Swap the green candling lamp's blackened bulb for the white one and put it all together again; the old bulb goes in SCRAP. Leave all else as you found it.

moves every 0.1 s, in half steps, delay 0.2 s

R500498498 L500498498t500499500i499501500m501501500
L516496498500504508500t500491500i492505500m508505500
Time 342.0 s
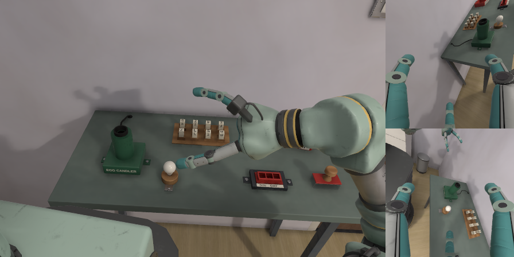C540 R509588347423548542547498588142t500418647i571541647m429541647e591616301 L366609394566550556567494426142t500582647i571459647m429459647e322628310

L542494500502508520500t500488500i490506500m510506500
L572492500504516534500t500489500i490505500m510505500
L590492500504520542500t500492500i490505500m510505500
L594492500502522542500t500494500i490506500m510505500e482400548
L584492500502522538500t500495500i491506500m509506500e492406554
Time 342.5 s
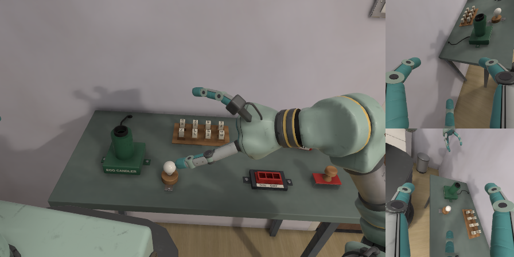C540 R509588347423548542547498588142t500418647i571541647m429541647e591615301 L375609395561559552562505422118t500568647i558466647m442466647e319619314

L570494500500520532500t500495500i491506500m509506500e506436560
L564494498500520528500t500493500i491505500m509506500e522464572
L568494500500520528500t500492500i496502500m504502500e538484588
L578494500500524532500t500491500i496502500m504502500e554488606
L586492502500526536500t500492500e566480616
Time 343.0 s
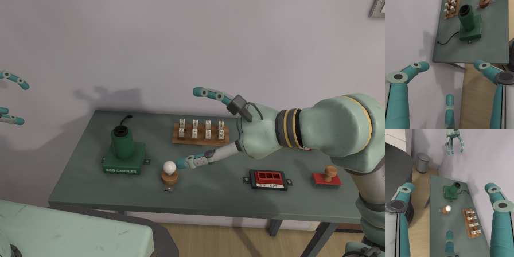C540 R509588347423548542547498588142t500418647i571541647m429541647e591616301 L391609395552574543546518413091t500557647i545474647m455474647e321605327

L596492502498532540500i488507498m513507498e584464626
L606490502496536542500t500501500i499500500m501501500e598450628
L614492502492538544500t500499500i502499500m498499500e608438624
L616496502492540544500
L616502502490542542500
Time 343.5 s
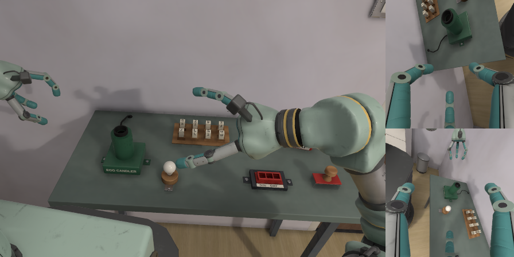C540 R509588347423548542547498588142t500418647i571541647m429541647e591615301 L411609396537588531518526405080t500551647i540477647m460477647e338598353

L616506502488544540500e622416582
L614512502486544538500e626420570
L612516502484544536500e628414556
L606518502484542532500
L598518502484540528500
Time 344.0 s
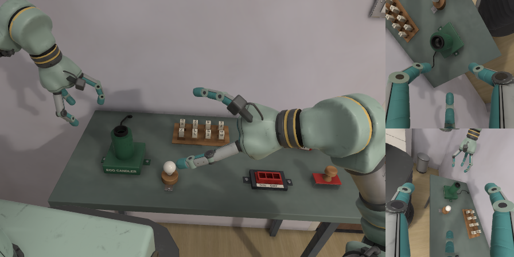C540 R509588347423548542547498588142t500418647i571541647m429541647e591615301 L438611396513598511477514404082t500549647i542476646m458476647e364580371

L580518502486532522500e610454524
L562514500488526516500
L536512500492514510500
L514510498
L500510498
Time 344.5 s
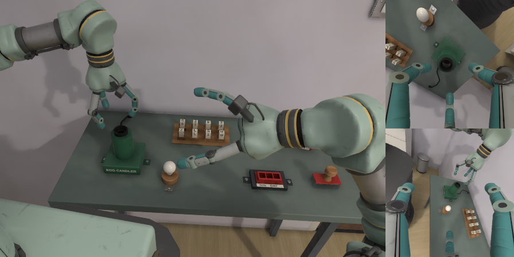C540 R509588347423548542547498588142t500418647i571541647m429541647e591615301 L453615397500600500457500410082t500549647i542476646m458476647e386570376

L496506498
hold
hold
hold
hold
hold
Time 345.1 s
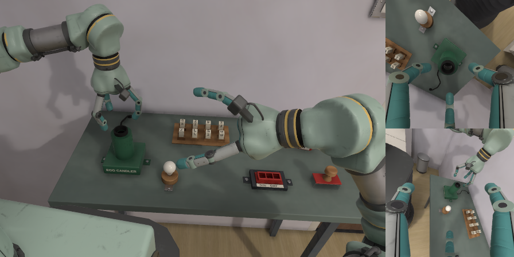C540 R509588347423548542547498588142t500418647i571541647m429541647e591615301 L453617397500600500457500410082t500549647i542476646m458476647e387571376

L496496496
hold
L496496496
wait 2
L500526504
L502554506
L504582508
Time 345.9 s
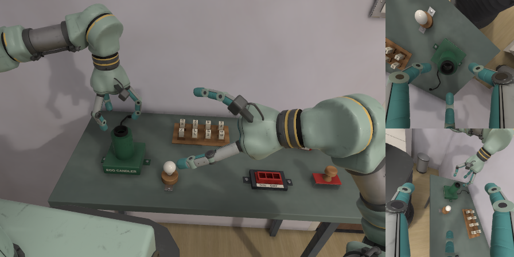C540 R509588347423548542547498588142t500418647i571541647m429541647e591615301 L453617396500600500457500410082t500549647i542476646m458476647e386571376

R498498498 L502586504t500496500i496502500m504502500
L500578500t500495500
L498562498t500495500i496502500m504502500
L498536498t500499500i499501500m501501500e498536502
L498516498t500492498i491505498m509505498
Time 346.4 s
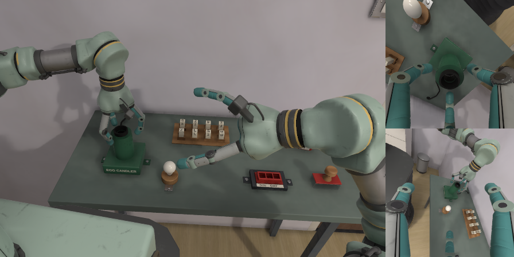C540 R509588347423548542547498588142t500418647i571541647m429541647e591615301 L453634398500600500457500410074t500545647i539478647m461478647e386582378

Lt500497500i497501500m502501500
Lt500493499i492504499m508505499
Lt500498501i499501501m502501501
Lt500490501i492505501m509505501
Lt500489501i501500501m509505501
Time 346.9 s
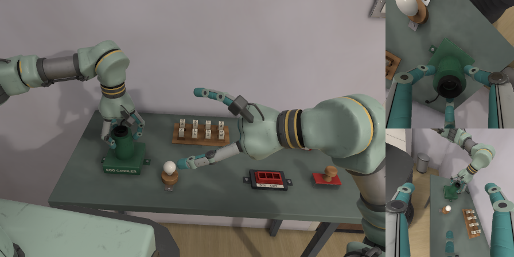C540 R509588347423548542547498588142t500418647i571541647m429541647e591615301 L453636398500600500457500410058t500537647i532481646m468482646e386585378

Lt500495499i497502499m503502499
Lt500489495i484509494m515509494
Lt500480491i472517487m526516487
Lt500475489i468519484m531518483
Li470518485m530517484
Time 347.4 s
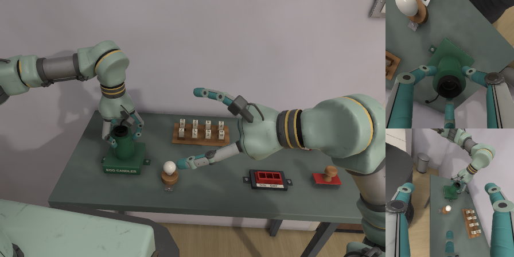C540 R509588347423548542547498588142t500418647i571541647m429541647e591615301 L453636398500600500457500410053t500534647i530482646m471483646e386585378

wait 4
L498494500
hold
hold
L498494498500456500500
L498494498500410500500
L498494498500374500500e506528502
L500494498500364500500i468515485
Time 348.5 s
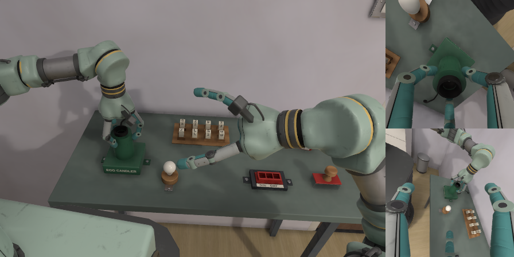C540 R509588347423548542547498588142t500418647i571541647m429541647e591615301 L453636398500600500475500403052t500534646i531484646m472482646e386586378

L500494498500362500500
L498494498500360500500
L498494498502362500500
L498494498502362500500e504514500
L498494500500362500500e508502502
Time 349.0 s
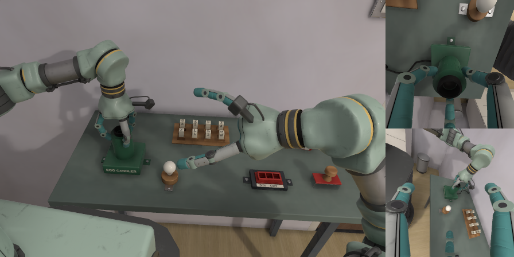C540 R509588347423548542547498588142t500418647i571541647m429541647e591615301 L453636398500600500569500428052t500534646i530483646m471484646e387592378

L498494500500362500500e502498500
L498494500500362500500e502500500
L498494500500362500500e502500500
L498494500500362500500
L498494500500362500500m530516485e502502500
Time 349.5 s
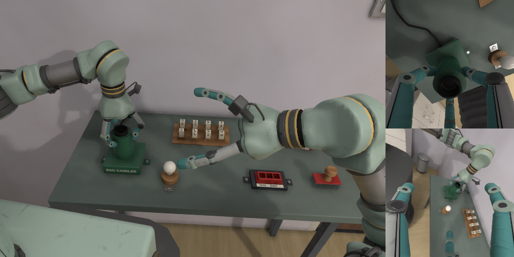C540 R509588347423548542547498588142t500418647i571541647m429541647e591615301 L454636397500600500598500521052t500534646i530482646m471484646e388593378

L498494500500362500500e502498500
L498494500500362500500e500492500
L496494498500362500500e500496500
L496494498500362500500e500498500
L496494498500362500500e500498500
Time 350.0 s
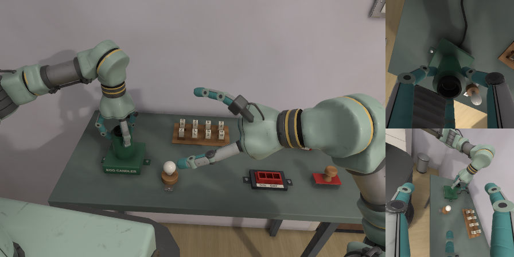C540 R509588347423548542547498588142t500418647i571541647m429541647e591615300 L454636398500600500534500594052t500534646i530482646m471483646e388593378

L498494498500362500500e502498500
L498494498500362500500e502498500
L498494498500362500500e502500500
L498494498500362500500e506494502
L498494498500362500500e506494502
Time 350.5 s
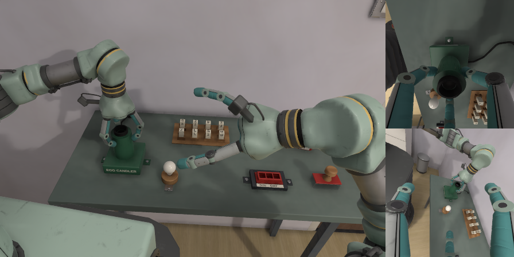C540 R509588347423548542547498588142t500418647i571541647m429541647e591615300 L454636398500600500438500578052t500534646i530482646m471483646e388593378

L498494498500362500500
L498492498500362500500e502502500
L498494498500362500500e504508500
L498494498500370500500t500482494i476514490m524512490
L498494498500406500500t500494499i491505498m509504498
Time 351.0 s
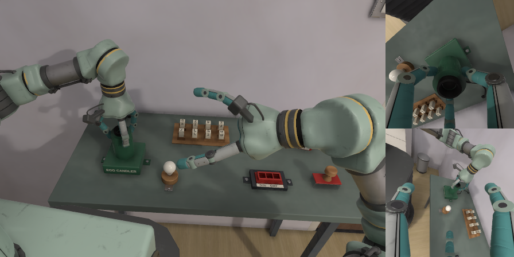C540 R509588347423548542547498589142t500418647i571541647m429541647e591615301 L453636398500600500401500488052t500534646i530482646m471483646e388593378

L498494498500448500500t500501500i500499500m499500500
Lt500502500i501499500m498499500
L498496498500506500500t500502500i502498500m498499500
L498496498500546500500t500503500i503498500m497498500
L498498498500590500500t500504500i503498500m496498500
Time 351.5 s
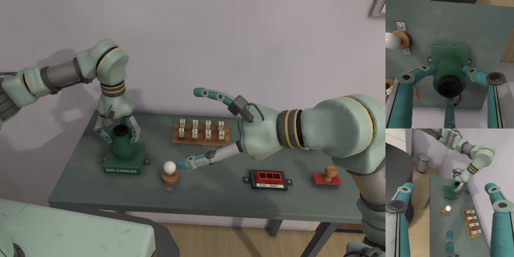C540 R509588347423548542547498588142t500418647i571541647m429541647e591615301 L454635398500600500413500450058t500537647i533481647m469482647e388595378

L498498498500622500500
L498498498500634500500
L498498498500636500500
L498498496500636500500e498476500
L498498496500636500500
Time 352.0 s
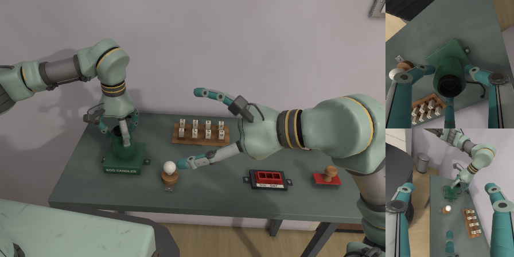C540 R509588347423548542547498588142t500418647i571541647m429541647e591615301 L454635398500600500407500536065t500541647i535480647m465480647e387589378

L498496498500636498500
L496498498500636500500
L496496498500634500500
L498498498500634500500
L498496498500634498500
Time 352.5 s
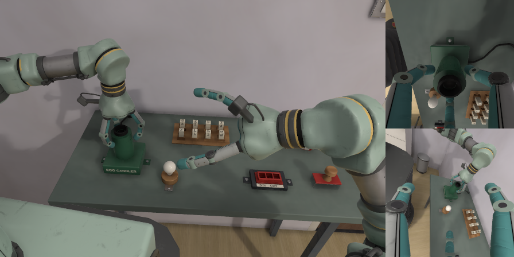C540 R509588347423548542547498588142t500418647i571541647m429541647e591615300 L454635398499600500480500598065t500541647i535480647m465480647e386582378

L498498498500636498500
L496496498500636498500
L498498498500636500500
L498498498500636500500
L498498498500636500500e508484498
